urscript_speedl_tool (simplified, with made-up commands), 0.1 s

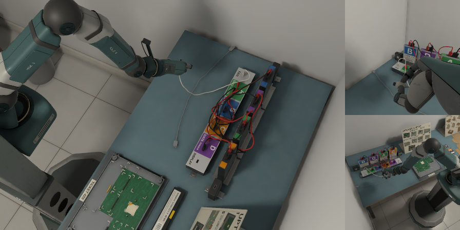R -60 1256 841, 18 79 59, 96 -1 -28, 2, tips 17 34 106, 18 57 108, 6 45 63. Base. Camera 1431, -7 89 45, 100 7 0

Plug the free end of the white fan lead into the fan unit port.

speedl(in_tool([0.054, 0.170, -0.079, -0.11, 0.00, 0.15]), a=5)
rq_move(255)
set_thumb([0.000, 0.000, 0.000])
set_index([0.000, 0.000, 0.000])
set_middle([0.000, 0.000, 0.000])
set_base([0.000, 0.000, 0.00])
